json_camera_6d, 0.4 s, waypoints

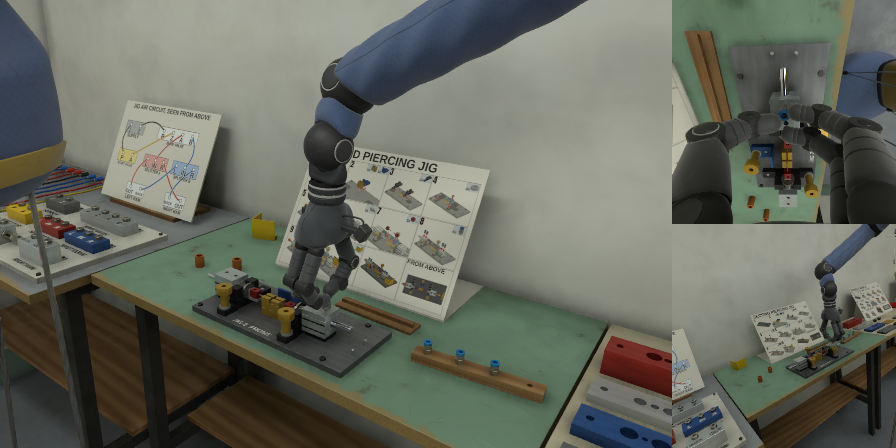R -22 125 944, -4 93 37, -67 25 -70, 3, tips 0 -15 159, 15 14 160, -15 8 159. Base. Camera 521, 2 -94 -34
{"arm": {"position": [-0.022, 0.125, 0.944], "rotation": [0.743, 0.278, -0.608, -0.668, 0.254, -0.700], "gripper": 0.003, "thumb": [0.000, -0.015, 0.159], "index": [0.015, 0.014, 0.160], "middle": [-0.015, 0.008, 0.159]}, "base": [0.000, 0.000, 0.000]}

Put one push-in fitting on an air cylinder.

{"arm": {"position": [-0.022, 0.129, 0.945], "rotation": [0.743, 0.278, -0.609, -0.668, 0.254, -0.699], "gripper": 0.000, "thumb": [0.000, -0.013, 0.158], "index": [0.015, 0.010, 0.158], "middle": [-0.015, 0.008, 0.159]}, "base": [0.000, 0.000, 0.000]}
